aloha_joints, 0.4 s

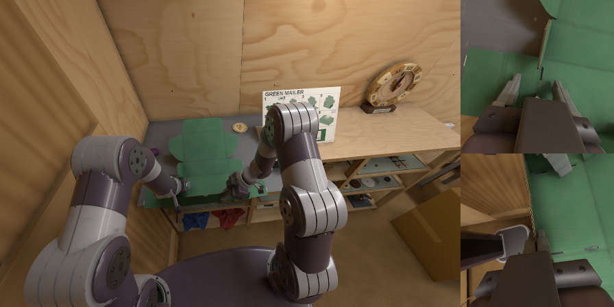R joints 0 27 22 119 -102 -38 20, 372 -56 947, 3 61 -79, 100 -7 -1, 7. L joints -10 16 41 110 10 -19 -5, 470 128 931, 54 -4 -84, -7 -100 0, 66. Torso joints 740. Base. Camera 20 -15 1614, 65 -13 -75, -19 -98 0
[-0.181, 0.275, 0.715, 1.912, 0.183, -0.336, -0.080, 0.71, 0.009, 0.465, 0.389, 2.085, -1.780, -0.672, 0.341, 0.08, 0.740, 0.000, 0.000, 0.000]

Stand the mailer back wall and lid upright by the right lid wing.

[-0.186, 0.283, 0.719, 1.909, 0.186, -0.346, -0.078, 0.71, 0.011, 0.468, 0.389, 2.083, -1.783, -0.677, 0.342, 0.00, 0.740, 0.000, 0.000, 0.000]
